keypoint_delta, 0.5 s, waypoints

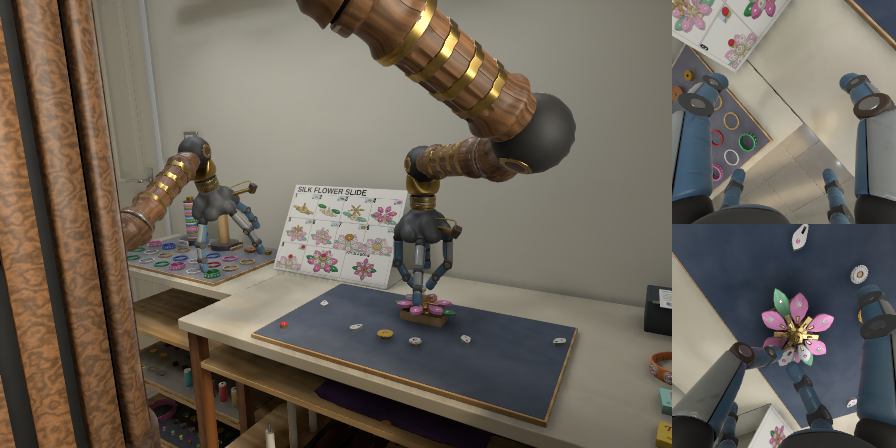R 193 379 1045, 0 100 -1, -96 0 27, 15, tips 0 -16 179, 128 0 171, 0 18 178, -127 0 171. L -309 326 1264, 19 94 28, 83 0 -55, 195, tips 0 110 179, 110 0 179, 0 -110 179, -110 0 179. Base. Camera 470, -1 21 98, 100 4 0

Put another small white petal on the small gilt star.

R501504499485500504514500497t500503498i502500499m500496498r497500498 L500500500 B500500500
